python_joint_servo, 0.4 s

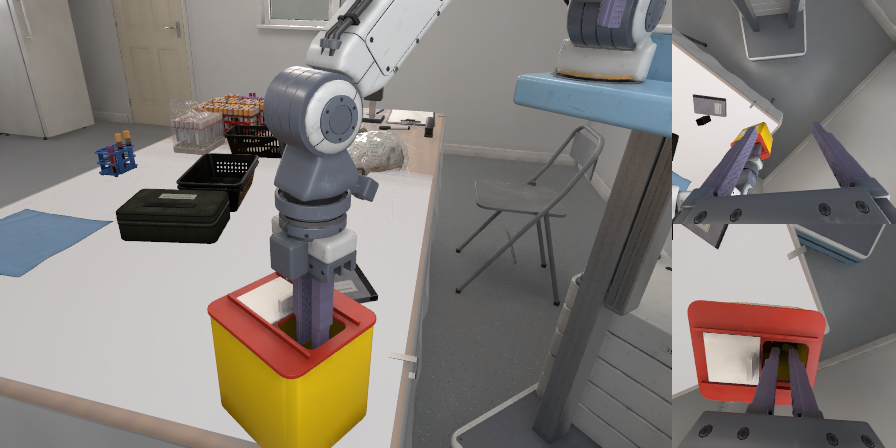R joints -9 70 63 0 47 -6, 833 -102 139, 0 0 -100, -26 97 0, 14. L joints -23 7 107 0 65 23, 608 43 464, 0 0 -100, 0 100 0, 80. Torso joints 824. Camera 1004 221 457, -47 -77 -44, -86 51 3
right.servo_j([-0.150, 1.221, 1.094, -0.004, 0.828, -0.109])
right.gripper.move(0.014)
left.servo_j([-0.408, 0.128, 1.871, 0.000, 1.143, 0.409])
left.gripper.move(0.080)
torso.move(0.824)

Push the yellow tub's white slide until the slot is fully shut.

right.servo_j([-0.151, 1.167, 1.121, -0.004, 0.854, -0.108])
left.servo_j([-0.354, 0.119, 1.883, 0.000, 1.139, 0.355])
